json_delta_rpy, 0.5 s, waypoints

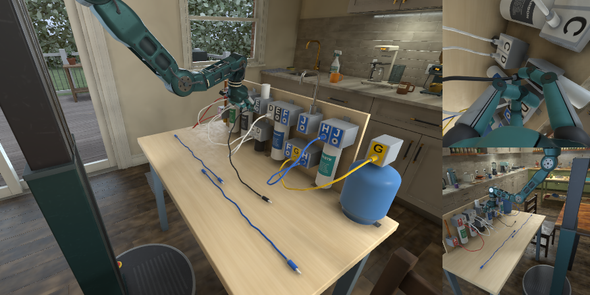R 652 59 254, 65 6 -76, 75 -19 63, 22, tips 0 29 107, 11 6 152, -13 8 153. Base. Camera 7 -735 579, 47 75 -46, 85 -53 0

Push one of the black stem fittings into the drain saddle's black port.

{"arm": {"position": {"x": 12.3, "y": 2.3, "z": -2.4}, "rotation": {"roll": -0.1, "pitch": 0.3, "yaw": -1.0}, "grip": 0.05, "index": {"index_x": -18.1, "index_y": -10.1, "index_z": -12.0}, "middle": {"middle_x": 19.5, "middle_y": -11.7, "middle_z": -12.6}}, "base": {"forward": 0.1, "left": 0.0, "turn_left": 0.0}}
